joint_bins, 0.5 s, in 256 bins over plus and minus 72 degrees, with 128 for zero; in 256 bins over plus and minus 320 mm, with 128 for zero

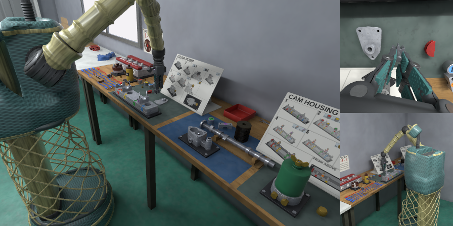R joints 132 6 31 107 -44 -39 61, 692 -6 89, 0 1 -100, 11 99 1, 11. Torso joints 654. Base. Camera 124 -1226 641, 41 76 -49, 89 -46 2

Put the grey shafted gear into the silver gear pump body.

137 136 126 132 130 123 130 1 128 128 128 128
